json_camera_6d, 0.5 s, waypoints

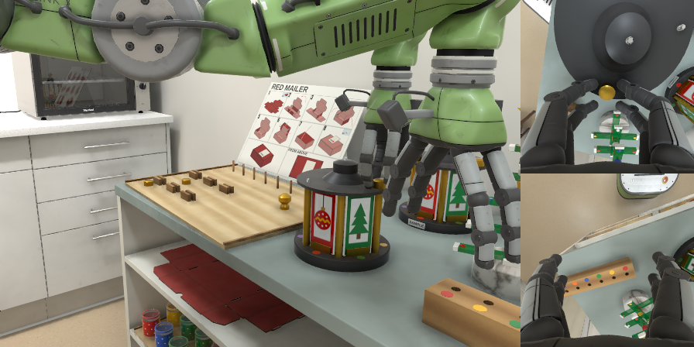R 200 56 497, -1 97 25, -34 -24 91, 126, tips 18 -74 147, 18 74 147, -18 74 147, -18 -74 147. L 207 9 766, -1 97 25, 48 -22 85, 26, tips 19 21 147, 18 -21 147, -18 -21 147, -18 21 146. Base. Camera 353, 1 -97 -25
{"right": {"position": [0.200, 0.056, 0.497], "rotation": [-0.940, 0.077, -0.334, -0.342, -0.239, 0.909], "gripper": 0.126, "thumb": [0.018, -0.074, 0.147], "index": [0.018, 0.074, 0.147], "middle": [-0.018, 0.074, 0.147], "ring": [-0.018, -0.074, 0.147]}, "left": {"position": [0.207, 0.009, 0.766], "rotation": [-0.874, -0.134, 0.466, 0.485, -0.216, 0.848], "gripper": 0.026, "thumb": [0.019, 0.021, 0.147], "index": [0.018, -0.021, 0.147], "middle": [-0.018, -0.021, 0.147], "ring": [-0.018, 0.021, 0.146]}, "base": [0.000, 0.000, 0.000]}

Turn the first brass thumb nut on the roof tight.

{"right": {"position": [0.200, 0.056, 0.497], "rotation": [-0.940, 0.077, -0.333, -0.342, -0.238, 0.909], "gripper": 0.126, "thumb": [0.018, -0.074, 0.147], "index": [0.018, 0.074, 0.147], "middle": [-0.018, 0.074, 0.147], "ring": [-0.018, -0.074, 0.147]}, "left": {"position": [0.219, 0.008, 0.762], "rotation": [-0.943, -0.097, 0.319, 0.333, -0.235, 0.913], "gripper": 0.026, "thumb": [0.019, 0.021, 0.147], "index": [0.018, -0.021, 0.147], "middle": [-0.018, -0.022, 0.147], "ring": [-0.018, 0.022, 0.147]}, "base": [0.000, 0.000, 0.000]}
